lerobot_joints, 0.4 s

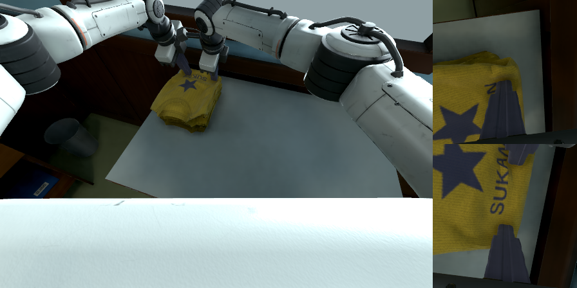R joints 86 -6 -94 39 73 -71 -24, 676 7 849, 38 -2 -93, 89 -28 37, 0. L joints 90 13 -102 42 101 -59 -81, 710 113 849, 32 -21 -92, 88 -28 37, 0. Torso joints 310. Base. Head 0 60. Camera 136 0 1262, 50 0 -87, 0 -100 0
{"right_j1.pos": 86.4, "right_j2.pos": -6.1, "right_j3.pos": -93.9, "right_j4.pos": 39.3, "right_j5.pos": 73.2, "right_j6.pos": -70.6, "right_j7.pos": -24.3, "right_grip.pos": 0, "left_j1.pos": 89.5, "left_j2.pos": 12.9, "left_j3.pos": -101.9, "left_j4.pos": 41.8, "left_j5.pos": 100.9, "left_j6.pos": -59.3, "left_j7.pos": -81.4, "left_grip.pos": 0, "t1.pos": 309.9, "forward.pos": 0.0, "left.pos": 0.0, "turn_left.pos": 0.0, "pan.pos": -0.1, "tilt.pos": 60.1}

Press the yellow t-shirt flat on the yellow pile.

{"right_j1.pos": 85.3, "right_j2.pos": -7.0, "right_j3.pos": -93.9, "right_j4.pos": 37.0, "right_j5.pos": 72.9, "right_j6.pos": -69.6, "right_j7.pos": -25.4, "right_grip.pos": 0, "left_j1.pos": 88.2, "left_j2.pos": 11.6, "left_j3.pos": -101.4, "left_j4.pos": 38.9, "left_j5.pos": 101.0, "left_j6.pos": -59.0, "left_j7.pos": -83.1, "left_grip.pos": 0, "t1.pos": 309.6, "forward.pos": 0.0, "left.pos": -0.1, "turn_left.pos": 0.0, "pan.pos": -0.1, "tilt.pos": 60.1}
